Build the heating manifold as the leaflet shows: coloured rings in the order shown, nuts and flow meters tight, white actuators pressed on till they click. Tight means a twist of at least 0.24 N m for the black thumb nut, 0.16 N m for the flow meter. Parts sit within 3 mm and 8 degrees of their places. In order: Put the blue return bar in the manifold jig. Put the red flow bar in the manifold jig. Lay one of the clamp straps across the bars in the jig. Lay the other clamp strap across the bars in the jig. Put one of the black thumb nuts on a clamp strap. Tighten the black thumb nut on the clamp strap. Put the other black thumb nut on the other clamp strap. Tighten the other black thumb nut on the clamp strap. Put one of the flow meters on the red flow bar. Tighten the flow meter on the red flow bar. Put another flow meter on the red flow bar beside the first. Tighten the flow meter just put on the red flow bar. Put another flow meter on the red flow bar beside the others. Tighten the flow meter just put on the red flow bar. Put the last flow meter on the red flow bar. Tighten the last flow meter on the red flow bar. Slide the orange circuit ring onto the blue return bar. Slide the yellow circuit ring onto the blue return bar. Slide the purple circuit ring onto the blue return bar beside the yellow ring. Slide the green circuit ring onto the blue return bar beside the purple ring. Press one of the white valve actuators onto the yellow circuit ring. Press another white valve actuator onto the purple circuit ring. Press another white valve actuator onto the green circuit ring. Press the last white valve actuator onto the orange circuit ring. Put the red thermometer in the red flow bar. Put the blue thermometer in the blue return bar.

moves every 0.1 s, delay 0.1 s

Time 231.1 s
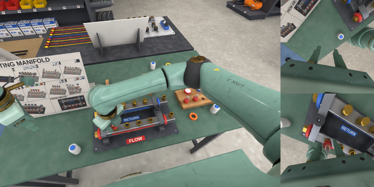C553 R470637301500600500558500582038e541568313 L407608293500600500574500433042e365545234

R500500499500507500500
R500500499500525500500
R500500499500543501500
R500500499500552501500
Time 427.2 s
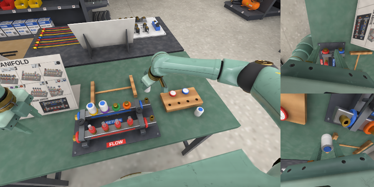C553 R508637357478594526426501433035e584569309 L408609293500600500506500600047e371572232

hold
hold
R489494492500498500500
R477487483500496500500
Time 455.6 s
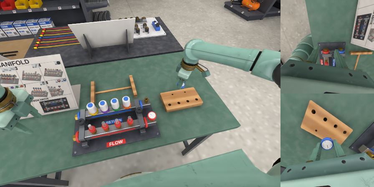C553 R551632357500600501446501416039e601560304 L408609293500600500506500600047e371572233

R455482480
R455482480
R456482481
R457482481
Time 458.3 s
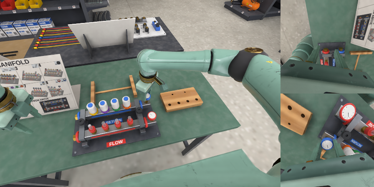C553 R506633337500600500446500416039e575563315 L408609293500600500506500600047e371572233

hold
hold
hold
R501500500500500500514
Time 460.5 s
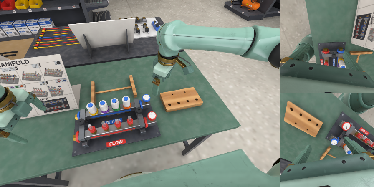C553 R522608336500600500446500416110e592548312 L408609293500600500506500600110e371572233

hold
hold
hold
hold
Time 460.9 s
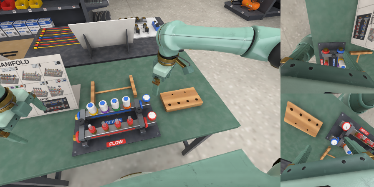C553 R522608336500600500446500416110e591548312 L408609293500600500506500600110e371572233

hold
hold
hold
hold
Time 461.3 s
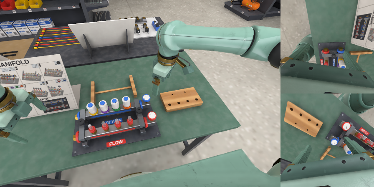C553 R522608336500600500446500416110e591548312 L408609293500600500506500600110e371572233

done
